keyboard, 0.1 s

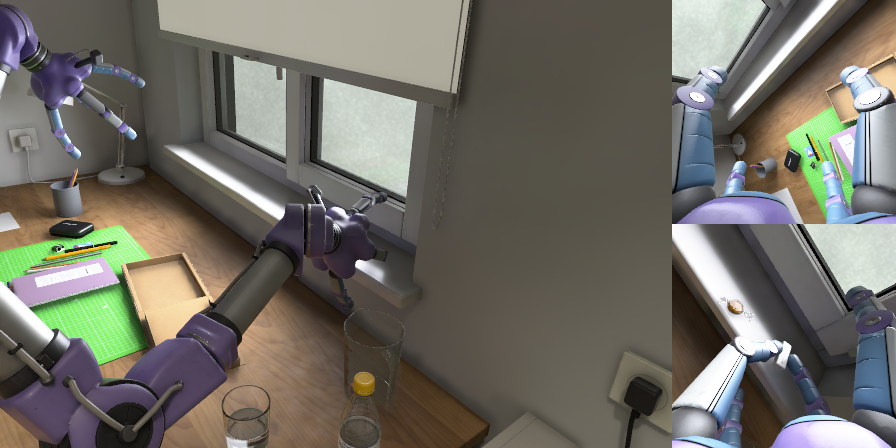R 82 487 939, 44 50 75, 86 1 -51, 13, tips 0 -16 179, 116 0 177, 1 17 179, -116 0 177. L -522 287 1176, 40 73 56, 71 14 -69, 195, tips 0 110 179, 110 0 179, 0 -110 179, -110 0 179. Camera 523, 2 42 91, 100 -4 0

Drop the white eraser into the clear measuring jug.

R> a3 s22 k2 e2 j2 x13 thumb 0 1 0 middle -1 -2 -1 ring -1 0 -1
